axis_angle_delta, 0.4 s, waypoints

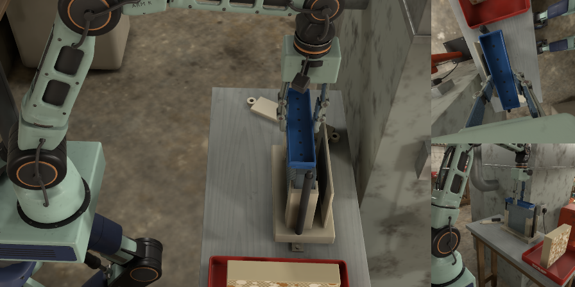R 526 82 238, -1 0 -100, -100 0 1, 49. Base. Camera 400 -698 1032, -3 67 -74, 100 4 0

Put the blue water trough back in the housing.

position: 1.2 0.1 -1.0; rotation: -0.08 -1.00 -0.02 0.5; gripper: 4.0
base: 0.0 0.0 0.0
